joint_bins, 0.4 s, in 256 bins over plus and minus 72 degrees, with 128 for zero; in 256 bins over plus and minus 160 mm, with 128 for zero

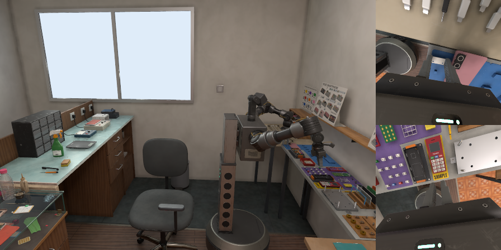R joints 136 43 -124 128 -67 10 -10, 476 -299 1014, 25 0 -97, 0 -100 -1, 13. L joints 113 57 -126 97 -72 10 38, 495 474 870, 0 0 -100, 100 0 0, 30. Torso joints 663. Base. Camera -318 -1877 1754, -7 96 -29, 100 7 0

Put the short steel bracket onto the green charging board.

128 128 128 128 128 128 128 30 131 128 129 129 125 130 128 61 128 128 128 128
